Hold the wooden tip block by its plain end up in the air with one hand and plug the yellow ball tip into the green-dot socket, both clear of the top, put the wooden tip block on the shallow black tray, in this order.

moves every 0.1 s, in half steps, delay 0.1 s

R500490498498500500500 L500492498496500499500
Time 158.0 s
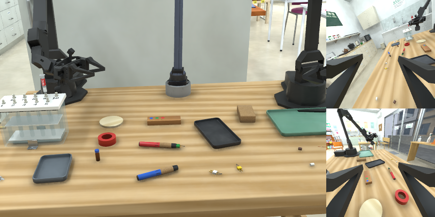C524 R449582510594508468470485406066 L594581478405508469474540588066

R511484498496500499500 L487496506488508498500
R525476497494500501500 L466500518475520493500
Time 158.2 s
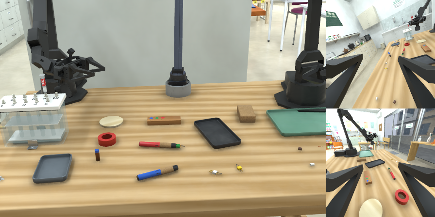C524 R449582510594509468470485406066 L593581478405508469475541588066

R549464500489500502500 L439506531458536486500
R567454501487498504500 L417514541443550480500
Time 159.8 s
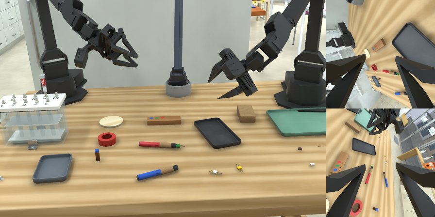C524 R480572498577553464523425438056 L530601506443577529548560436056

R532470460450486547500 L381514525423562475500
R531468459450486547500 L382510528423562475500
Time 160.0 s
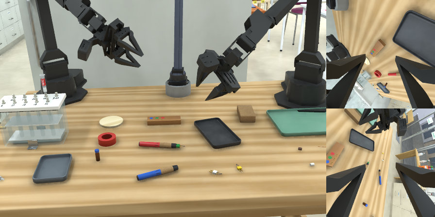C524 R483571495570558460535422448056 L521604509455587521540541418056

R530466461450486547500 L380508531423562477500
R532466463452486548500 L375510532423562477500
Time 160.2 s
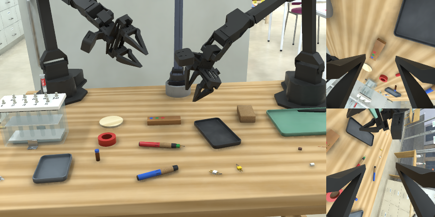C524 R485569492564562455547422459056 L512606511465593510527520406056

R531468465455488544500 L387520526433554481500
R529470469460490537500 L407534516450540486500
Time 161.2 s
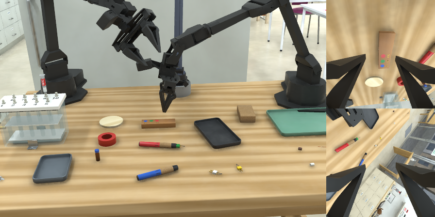C524 R490567486549565442571432483056 L495617515476596486500486401056

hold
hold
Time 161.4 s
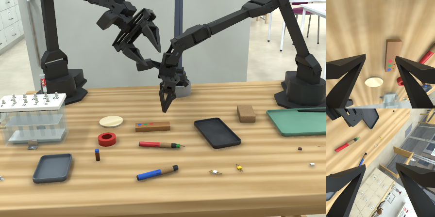C524 R490567486549565442571432483056 L495617515476596486500486401056

L469492484499500506500
L447504471501498506500
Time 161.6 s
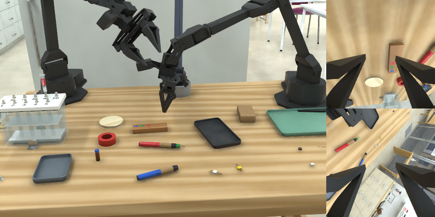C524 R490567486549565442571432483056 L494617515476596486500485401056

L434522462501496506500
L436534461501496506500
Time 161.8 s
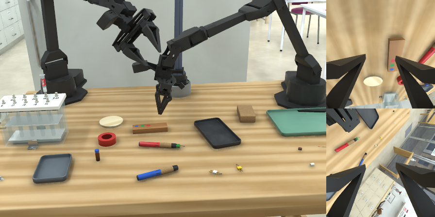C524 R490567486549565442571432483056 L489620512475596486500486401056

L451534472
L464526485501498506494
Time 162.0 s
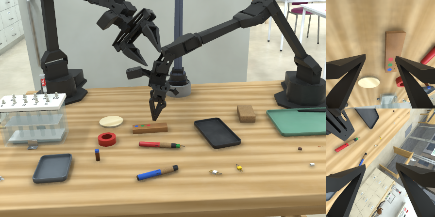C524 R490567486549565442571432483056 L485625510475596486501486401056

L475510493
L481498494498500508460
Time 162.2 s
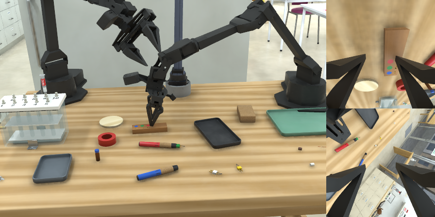C524 R490567486549565442571432483056 L484626509474596486502486401050

L488498500499500504460
L491500506500502502460
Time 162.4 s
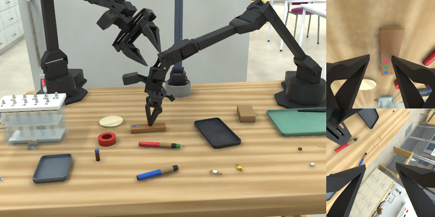C524 R490567486549565442571432483056 L483626507473595485503485401032

L491500515502502502500
hold
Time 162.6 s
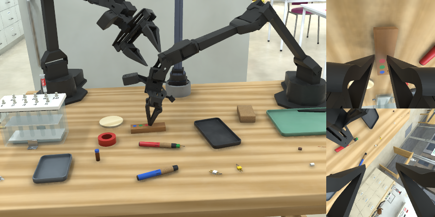C524 R490567486549565442571432483056 L483626507473595485503485401015

hold
hold
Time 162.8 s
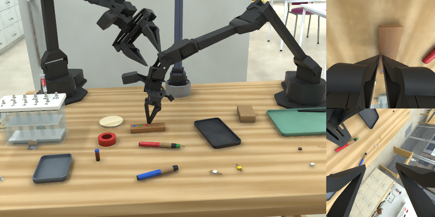C524 R490567486549565442571432483056 L482625508472595486502486401000

hold
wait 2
R499476484492492498500 L495464497499500506510
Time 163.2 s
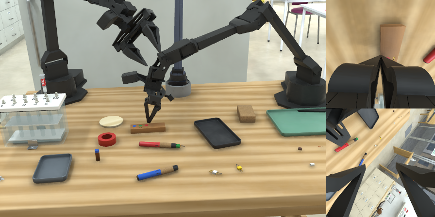C524 R490567486549565442571432483056 L482625508472595486502486401000

R496470471490486498500 L490432490496498509516
R492466460488482500500 L484428487495496507500
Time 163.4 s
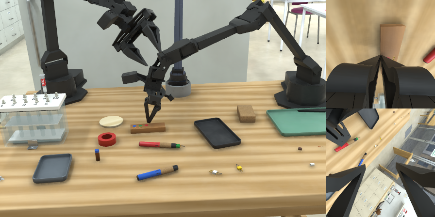C524 R490566485550565443573433488056 L483625508473595486502486401010

R486466456488482498500 L475428483491494506520
R491468464488484498500 L469442482489492504500
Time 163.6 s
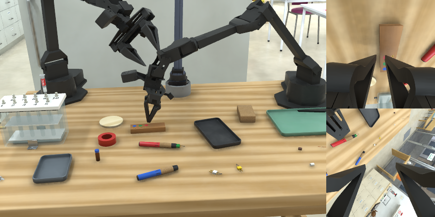C524 R489565482553564444575434494056 L482622507473595484504484401025

R496468471489484496500 L470464486490492500518
R498468477491488496500 L477482493492492498500
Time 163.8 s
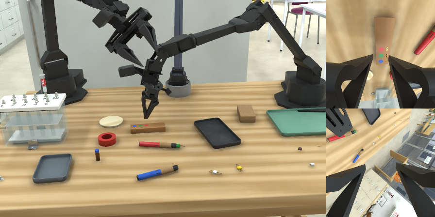C524 R488565479555563445575434499056 L480619505474594481507482402039

R500472482 L482482497494494501518
R501476486497496495500
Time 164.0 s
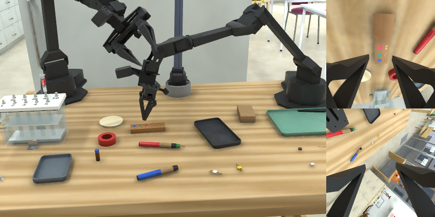C524 R488564478557562446575434503056 L479620505475595479508480402052

L490478498
L492478498497500504500
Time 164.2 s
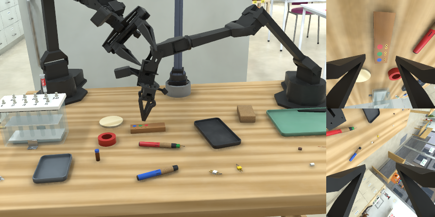C524 R488564478557562447575434503056 L478619505476594478509480402057

R501478494496500497500
hold
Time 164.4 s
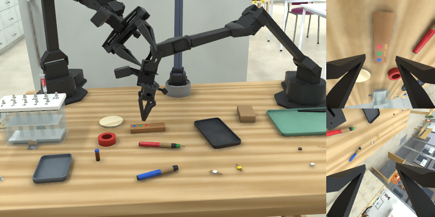C524 R488564477557563447575434503056 L479619505476595478509479403057

hold
L485500491499498504500
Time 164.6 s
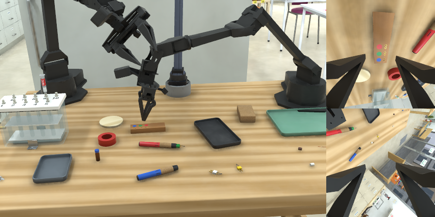C524 R488563477557563447575434503056 L479619505476595478509479403057

L481520484501498506500
L479528482
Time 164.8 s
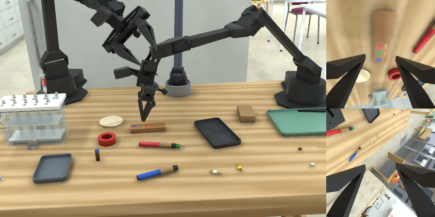C524 R488563477557563447575434503056 L478622504476595478509480402057

L481522482501498506493
L485504485
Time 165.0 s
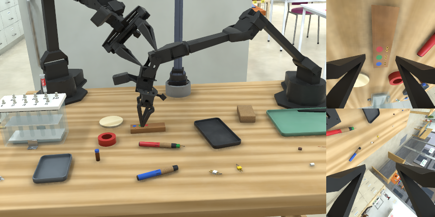C524 R488563477557563447575434503056 L477626503476595479509480402051

L485492491
hold
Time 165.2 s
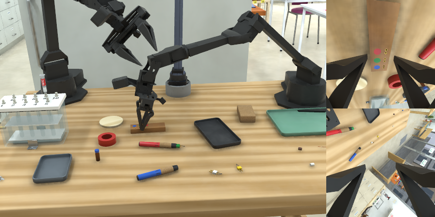C524 R488563477557563447575434503056 L477627503476595479510481402050

L489482496499500506460
L491480496499500506460
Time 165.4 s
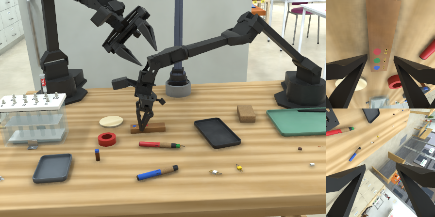C524 R488563477557563447575434503056 L476627503476595479510481402041

L491480496499500506460
hold
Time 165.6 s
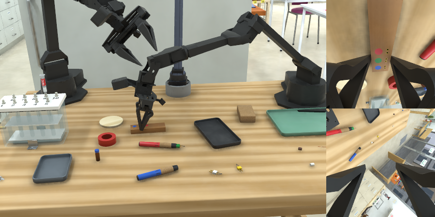C524 R488563477557563447575434503056 L476628503476595479510481402034

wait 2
L489430494498498510500
L494388491502492513500
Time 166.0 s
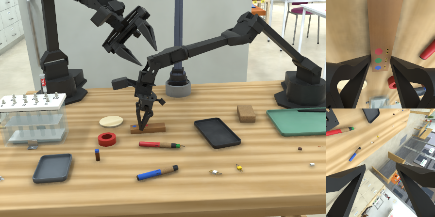C524 R488563477557563447575434503056 L476627503476595479510481402034

L520366482513470515500
L551358467527444520500
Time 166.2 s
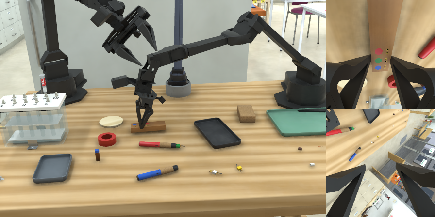C524 R488563477557563447575434503056 L477623503477595480514483402034

L585374454538420524500
R501482496 L609402446545408521500
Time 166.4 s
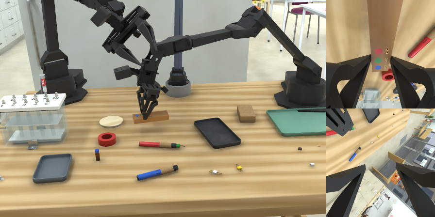C524 R488563477557563447575434503056 L483615501477596486535494406034

R504482493 L616418448549404522500
R504484489495500497500 L613422455549404522500
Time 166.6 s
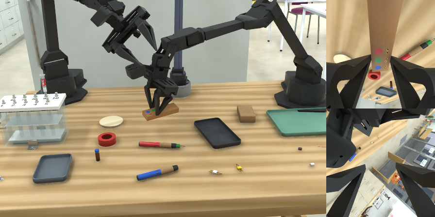C524 R488563477557563447575434503056 L493611496477597492560508421034

R507488485 L604426457549404522500
R509492484495500495500 L592428455549404522500
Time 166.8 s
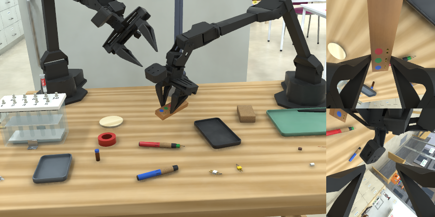C524 R488564477557563447575434503056 L503608492474597500579521443034

R512494480 L565432441549402522500
R514496480 L532434429549402522500
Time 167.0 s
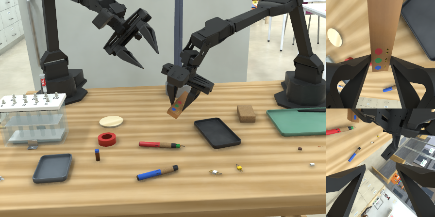C524 R489565476558562447575434503056 L509605488470595505591531471034

R512496480 L503432421549402520500
R510496480 L482428415549402522500
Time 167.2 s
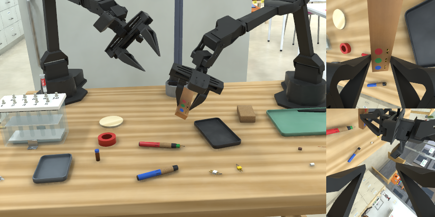C524 R490567475558562447575434503056 L511601482463593509593537504034

R510496480 L473438411549404520500
R512496480 L471442409547406520500
